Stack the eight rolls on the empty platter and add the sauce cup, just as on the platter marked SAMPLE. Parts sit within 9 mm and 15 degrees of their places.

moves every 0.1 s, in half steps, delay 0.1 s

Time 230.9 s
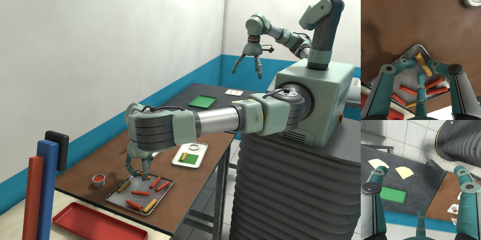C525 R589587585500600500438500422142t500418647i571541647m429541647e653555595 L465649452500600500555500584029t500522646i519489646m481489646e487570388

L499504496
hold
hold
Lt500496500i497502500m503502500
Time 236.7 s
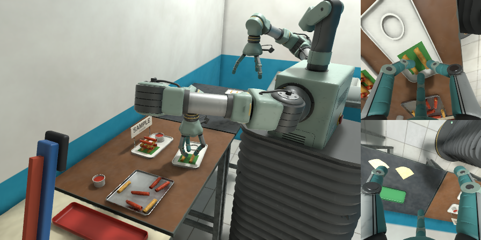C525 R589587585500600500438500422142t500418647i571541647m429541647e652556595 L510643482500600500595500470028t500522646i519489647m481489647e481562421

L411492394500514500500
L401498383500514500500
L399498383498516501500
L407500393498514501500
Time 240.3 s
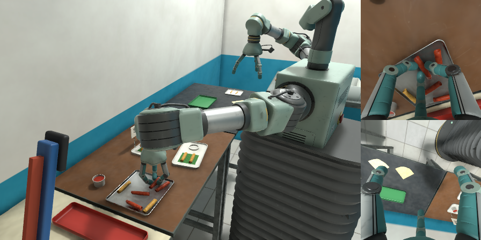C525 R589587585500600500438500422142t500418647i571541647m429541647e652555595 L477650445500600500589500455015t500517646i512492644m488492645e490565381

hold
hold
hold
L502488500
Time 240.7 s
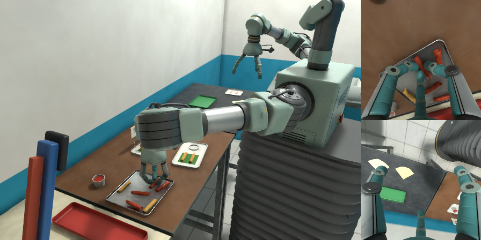C525 R589587585500600500438500422142t500418647i571541647m429541647e652555595 L477650445500600500589500455012t500516646i511493645m489493645e490565381

L502476500500498500500
L502458500
L505450503500492502500
L515452514500478502500
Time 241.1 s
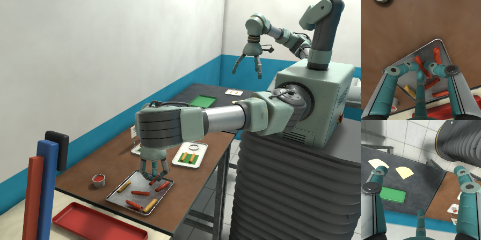C525 R588587585500600500438500422142t500418647i571541647m429541647e652555595 L477645446500600500590500456012t500516646i510493645m490493645e491564380

L526462527500460502500
L537478544501440502500
L546490555501424504500
L551498560501416504500
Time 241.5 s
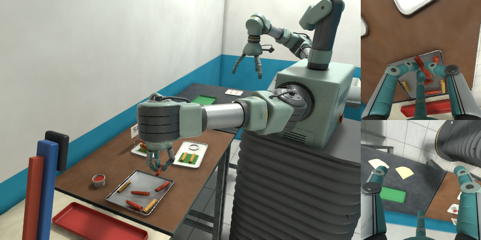C525 R589587585500600500438500422142t500418647i571541647m429541647e652555595 L482639452498600500599502484012t500516646i510493645m490493645e490561383

L553498560501412504500
L553498560499410504500
L553498562499410506500
L553498562499412506500e479506594
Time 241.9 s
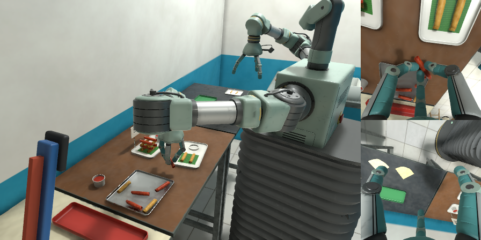C525 R589587585500600500438500422142t500418647i571541647m429541647e652555595 L492639463495600497591505540012t500516646i510493645m490493645e485562395

L553498562499412504500
L551498560498414501500
L548498555498418501500
L541502545498432501500
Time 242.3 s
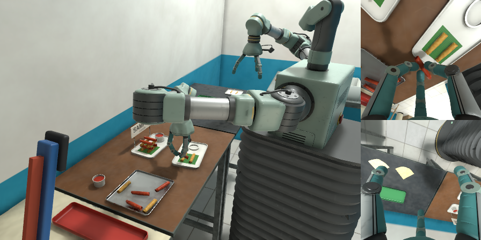C525 R589587585500600500438500422142t500418647i571541647m429541647e652555595 L502639475495600493556508583012t500516646i510493645m490493645e481564413

L529508532498450501500
L517516516500472502500
L507520506500488500500
L502524499
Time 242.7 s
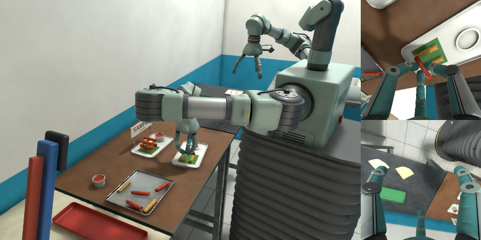C525 R589587585500600500438500422142t500418647i571541647m429541647e652555595 L507642481497599490529510595012t500516646i510493645m490493645e481568423

L499524496
L501520496
L500512498
hold
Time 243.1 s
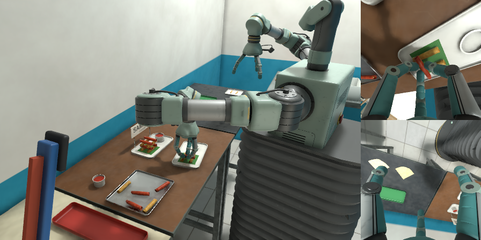C525 R589587585500600500438500422142t500418647i571541647m429541647e652555595 L507646481497599490528510595012t500516646i510493645m490493645e481571424

hold
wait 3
L499500496
hold
hold
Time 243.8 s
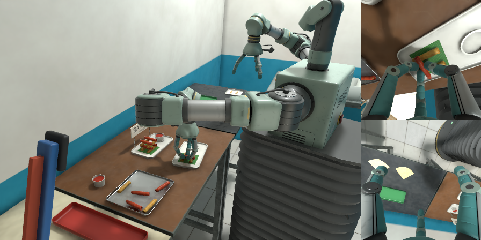C525 R589587585500600500438500422142t500418647i571541647m429541647e652555595 L506647481497599490529510595012t500516646i510493645m490493645e481572424

hold
hold
L500498498
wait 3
Li500501500m500501500
Lt500501500i504499501m496499501
Lt500504501i507497502m493497502
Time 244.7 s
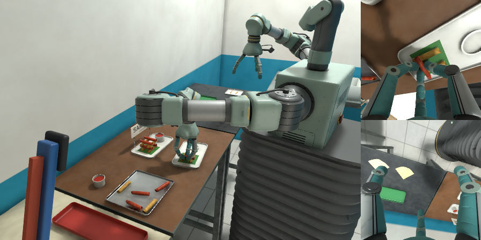C525 R589587585500600500438500422142t500418647i571541647m429541647e652555595 L506647481497599490529510595012t500516646i511493645m490493645e481572424

Lt500505501i508496502m492496502
Lt500505501i506497501m493497501
Lt500503500m496498500
Lt500501500
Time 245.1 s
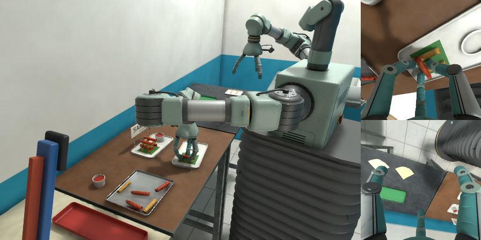C525 R589587585500600500438500422142t500418647i571541647m429541647e652555595 L506647481497599490529510595027t500522647i518489647m482489647e481572424

hold
L500494498
L500486498
L501474496
L498464493
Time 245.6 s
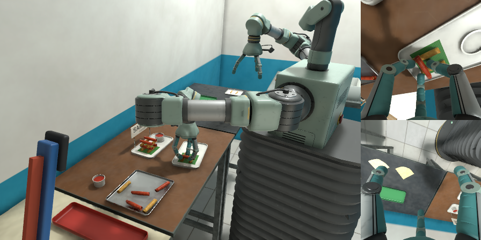C525 R589587585500600500438500422142t500418647i571541647m429541647e652555595 L506646481497599490529510595029t500522647i519489647m481489646e481571424

L487462476502502500500
L473468452502504500500
L451478422502508500500
L435488396504512499500
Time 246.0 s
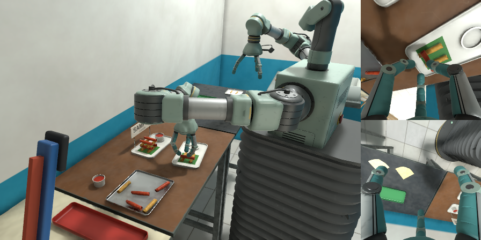C525 R589587585500600500438500422142t500418647i571541647m429541647e652555595 L504640477497600491530509595029t500522647i519489647m480489646e481567418

L423494378505514497500
L419498369505514497500
L417498369504514499500
L418498371504516499500
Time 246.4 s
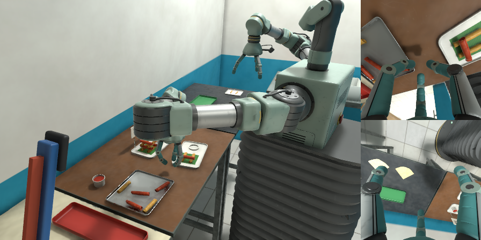C525 R589587585500600500438500422142t500418647i571541647m429541647e653555595 L490639456498600494538506592029t500522647i519489647m480489646e486566391

L418498371504516499500
L418498371504516499500
L423500378502514499500
L430504390502514499500
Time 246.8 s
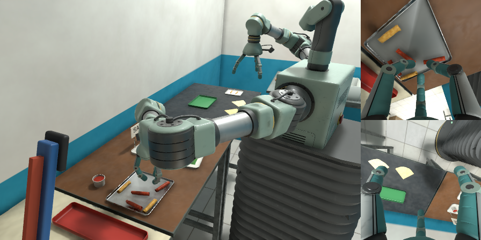C525 R589587585500600500438500422142t500418647i571541647m429541647e652556595 L474639432499600498546502589029t500522647i519489647m480489646e498568367

L449508415502510499500
L468514447
L485516476500504502500
L496514491
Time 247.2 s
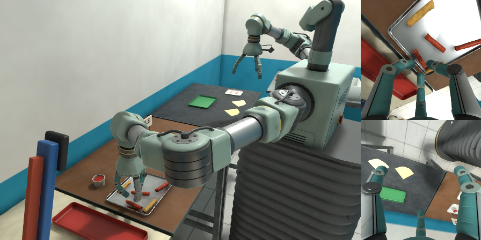C525 R588587585500600500438500422142t500418647i571541647m429541647e652555595 L463641415500600500552500585029t500522647i519489647m480489646e505570359

L500508498
L502502500500500500500
hold
hold
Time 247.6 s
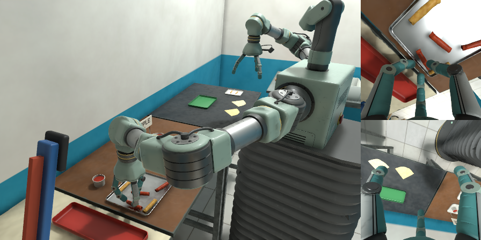C525 R588587585500600500438500422142t500418647i571541647m429541647e652555595 L462643414500600500553500585029t500522647i519489647m480489646e505571359

hold
hold
L504496501
hold
hold
L502496500
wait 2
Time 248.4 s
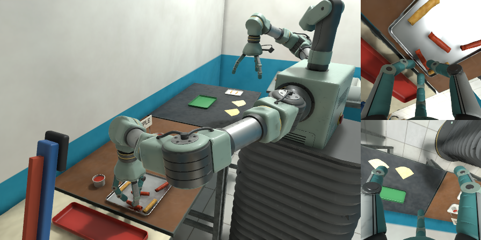C525 R588587585500600500438500422142t500418647i571541647m429541647e652555595 L463643414500600500553500585029t500522647i519489647m480489646e505571359

L502506500
L502516500
L503524503
L505524503
L508520508
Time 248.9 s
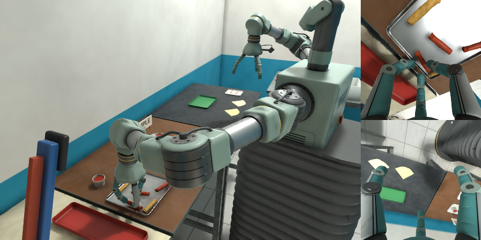C525 R589587585500600500438500422142t500418647i571541647m429541647e652555595 L463646414500600500553500585029t500522647i519489647m480489646e504571359

L508512508
L508506508
L507504506
L505504505
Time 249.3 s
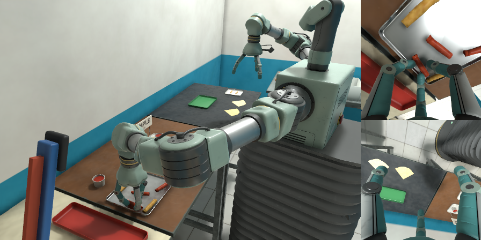C525 R588587585500600500438500422142t500418647i571541647m429541647e652555595 L464649416500600500553500585029t500522647i519489647m480489646e504572360

L503502503
L504500501
hold
hold
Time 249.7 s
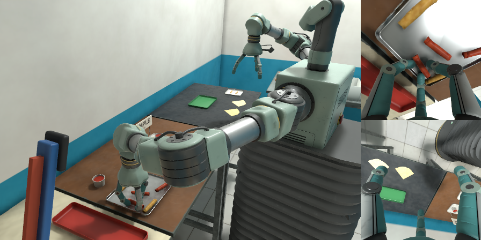C525 R588587585500600500438500422142t500418647i571541647m429541647e652555595 L464650416500600500553500585029t500522647i519489647m480489646e503572361

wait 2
Lt500496500i496503500m503502500
Lt500495500m509505500
Lt500495500i496503500
Lt500495500i495503500m504503500
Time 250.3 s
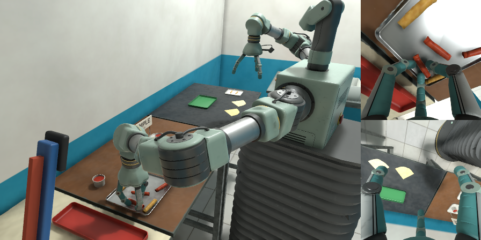C525 R589587585500600500438500422142t500418647i571541647m429541647e652555595 L464650416500600500553500585023t500519647i517490647m483490647e503572361

Lt500499500i495503500m501501500
Lt500496498i496502498m504503498
Li496503497m505503497
Lt500494498i496503497m506504497
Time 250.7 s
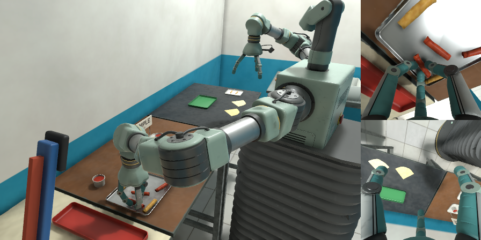C525 R589587585500600500438500422142t500418647i571541647m429541647e652555595 L464650416500600500553500585016t500518647i512492647m487492647e503572361

hold
hold
L500488500
L502476500
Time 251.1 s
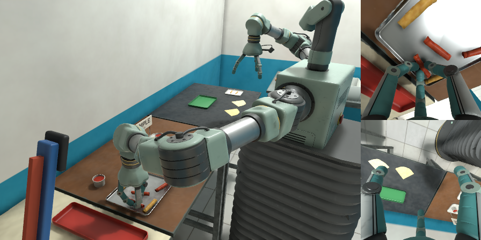C525 R589587585500600500438500422142t500418647i571541647m429541647e652555595 L464650416500600500553500585011t500516647i510493645m491493645e503572361

L503458503
L508448508500498500500e498486501
L521452532498496500500e490484514
L539462559498494501500e478484530
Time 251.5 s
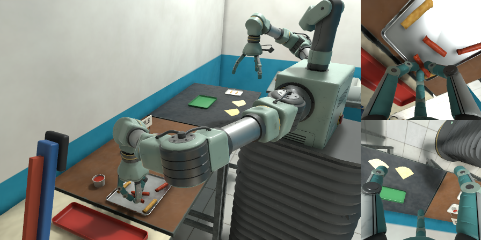C525 R588587585500600500438500422142t500418647i571541647m429541647e652555595 L465644417500600500553500585010t500516647i510493645m491493645e504571360

L558480590496492501500e459486552
L572488612495488503500e448480572
L579494624495486503500e436484595
L582498627497486503500e436486610
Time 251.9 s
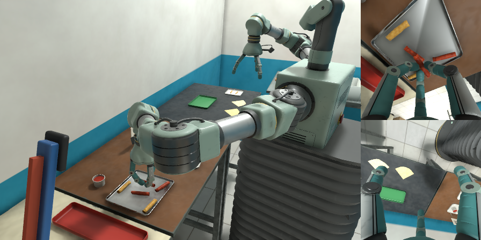C525 R588587585500600500438500422142t500418647i571541647m429541647e652555595 L474639432499600498548503588010t500516647i510493645m491493645e498567368

L582498629498486501500
L582500627498486501500
L582498627496486501500
L582498627496486501500
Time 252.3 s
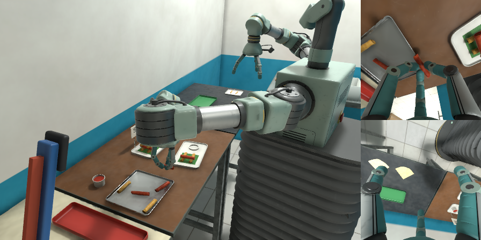C525 R589587585500600500438500422142t500418647i571541647m429541647e653555595 L489639456497600495540506591010t500516647i510493645m492493645e486565391

L579498624498486501500
L574498617498488501500
L562502593498490500500
L546506567498492500500
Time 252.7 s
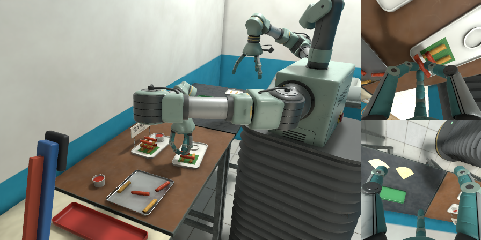C525 R589587585500600500438500422142t500418647i571541647m429541647e653555595 L504639480496600491532509594010t500516647i510493645m492493645e481567421

L524514535
L509520513
L502524500
L499524496
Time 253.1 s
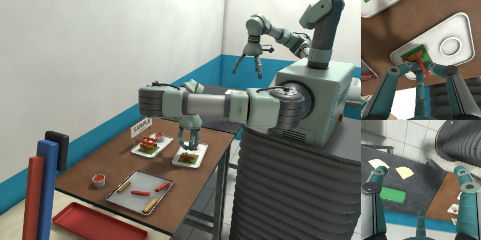C525 R589587585500600500438500422142t500418647i571541647m429541647e653555595 L510642490497599490528511595010t500516647i510493645m492493645e482570433

L501520496
L500512498
L500506498
hold
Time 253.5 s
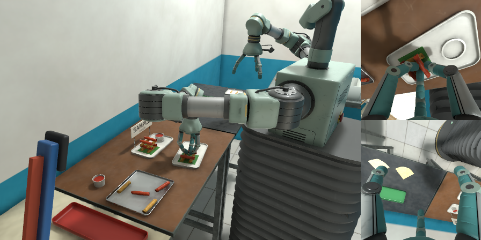C525 R589587585500600500438500422142t500418647i571541647m429541647e653555595 L510646490497599490528510595010t500516647i510493645m492493645e482572434

hold
hold
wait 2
L499498496
hold
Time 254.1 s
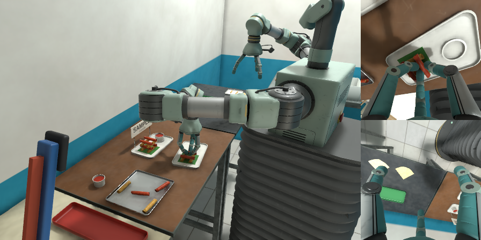C525 R589587585500600500438500422142t500418647i571541647m429541647e653555595 L510647490497599490529510595010t500516647i510493645m492493645e482573433

hold
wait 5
Lt500496498i499502499m501502499
Lt500500498i503500500m497500500
Lt500504499i507497501m492497501
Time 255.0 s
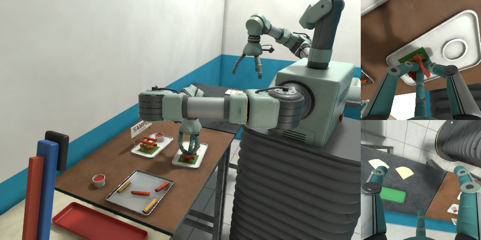C525 R589587585500600500438500422142t500418647i571541647m429541647e653555595 L510647489497599490529510595010t500516647i510493645m491493645e482573433

Lt500505500i509496502m490496502
Lt500505501m491496502
Lm495498501
L500494498t500501500m498499500
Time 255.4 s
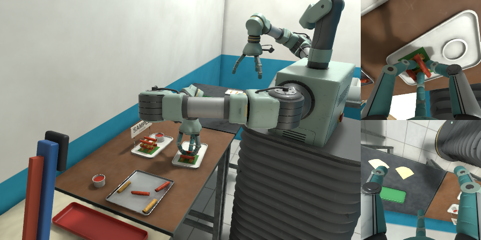C525 R589587585500600500438500422142t500418647i571541647m429541647e653555595 L510647489497599490529510595025t500521647i518490647m483490647e482573433

L500486498
L501476496
L499466494502498500500
L493464480502490500500
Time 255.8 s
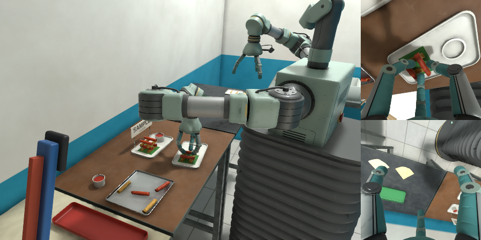C525 R589587585500600500438500422142t500418647i571541647m429541647e653555595 L510645489497599490529510595028t500522647i519489647m481489647e482571433

L484468457502480500500
L472476429502466499500
L460486402504452499500
L452494383504442499500
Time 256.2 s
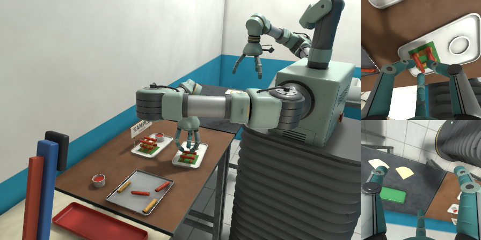C525 R589587585500600500438500422142t500418647i571541647m429541647e653555595 L507639483498600491517509598028t500522647i519489647m481489647e481568424

L450498375504440501500
L450498377504440501500
L450498377504438501500
L450498377504438501500
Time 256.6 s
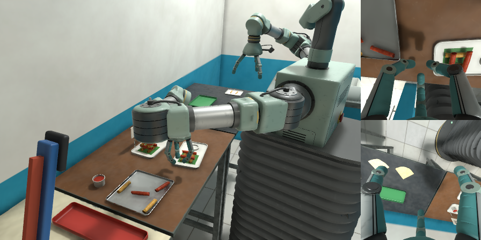C525 R589587585500600500438500422142t500418647i571541647m429541647e653555595 L497639460501600494479506598028t500522647i519489647m481489647e485570395

L450500377503438503500
L450498377503438503500
L450498377503438503500
L453500381503442503500
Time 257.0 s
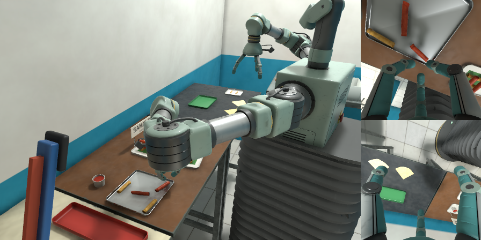C525 R589587585500600500438500422142t500418647i571541647m429541647e653555595 L488639437502600498441503581028t500522647i519489647m481489647e497571369

L460504394501448502500
L469508416500460502500
L480514448500474502500
L490518475500486502500
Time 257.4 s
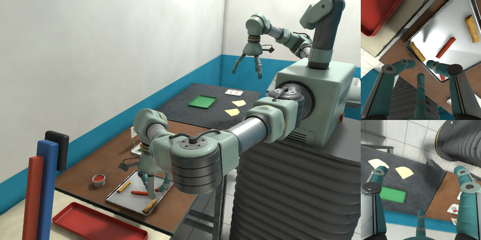C525 R589587585500600500438500422142t500418647i571541647m429541647e653555595 L479640417501600500417501556028t500522647i519489647m481489647e510570354

L498516491
L500508498
L502502500
hold
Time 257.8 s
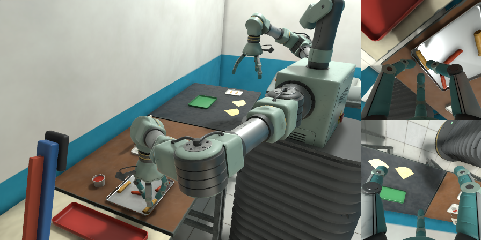C525 R588587585500600500438500422142t500418647i571541647m429541647e652555595 L478643413500600500414500551028t500522647i519489647m481489647e511571353

hold
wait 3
L504498501
hold
hold
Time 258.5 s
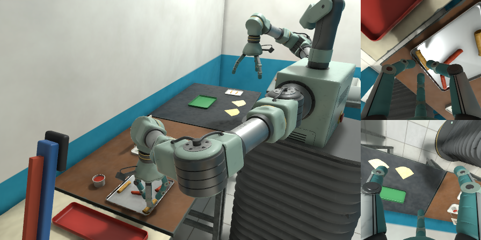C525 R588587585500600500438500422142t500418647i571541647m429541647e652555595 L478643414500600500414500551028t500522647i519489647m481489647e511571353

hold
L502506500
L500514502
L497522503
L490524506
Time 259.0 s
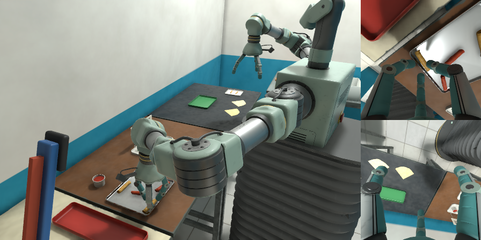C525 R589587585500600500438500422142t500418647i571541647m429541647e652555595 L478645414500600500414500551028t500522647i519489647m481489647e511571353

L490520508
L490512508
L493506504
L493504502
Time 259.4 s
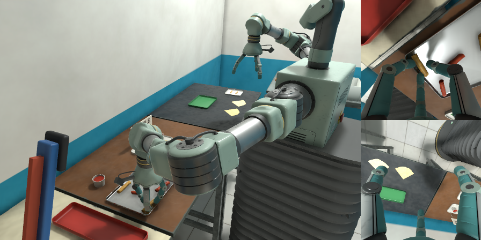C525 R589587585500600500438500422142t500418647i571541647m429541647e652555595 L476649415500600500414500551028t500522647i519489647m482488646e508572355

L496504501
L500504502
hold
hold
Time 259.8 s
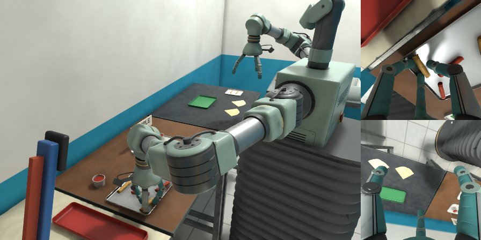C525 R588587585500600500438500422142t500418647i571541647m429541647e652555595 L475650416500600500414500551028t500522647i519489647m481489647e507572356

Lt500496500i496502500m503502500
Lt500495500i495503500m504503500
L500498498t500495500m504503500
Lt500495500i495503500m504503500
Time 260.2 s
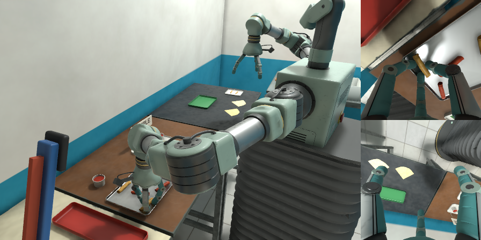C525 R589587585500600500438500422142t500418647i571541647m429541647e652555595 L475650416500600500414500551022t500518647i516491647m483490647e507572356

Lt500500499i495503500m504503500
L502498500t500499500i498502500m503502500
Lt500496498i496503497m504503497
Lt500494498i496503497m504502497
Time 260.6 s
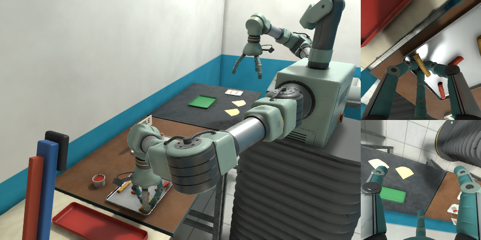C525 R589587585500600500438500422142t500418647i571541647m429541647e652555595 L475650416500600500414500551017t500518647i513492647m487492647e507572356

Lt500494498m504503498
hold
hold
Lm502502499
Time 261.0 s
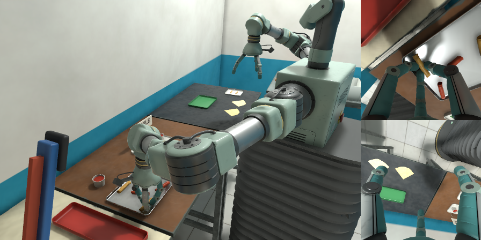C525 R588587585500600500438500422142t500418647i571541647m429541647e652555595 L475650416500600500414500551012t500516647i511493645m489493646e507572356

hold
hold
L502484499
L502468499
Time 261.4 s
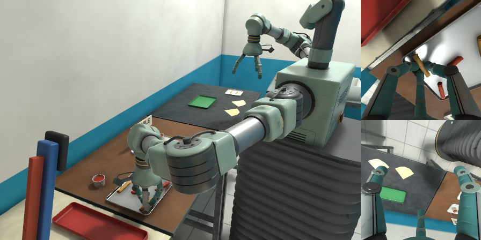C525 R588587585500600500438500422142t500418647i571541647m429541647e652555595 L475650416500600500414500551012t500516647i510493645m490492645e507572356

L503448503
L508438510500498500500
L520440529500496500500
L532454555499494498500
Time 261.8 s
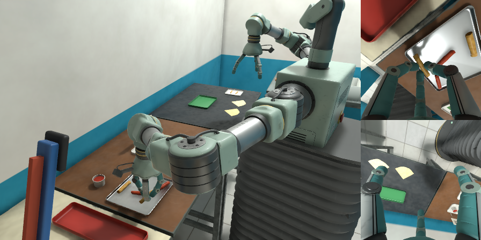C525 R589587585500600500438500422142t500418647i571541647m429541647e652555595 L475641417500600500413500550011t500516647i510493645m490492645e508571355

L548472584497492497500
Re498500500 L559488605497490495500e436496575
L568496617499488496500
L570498620499488496500
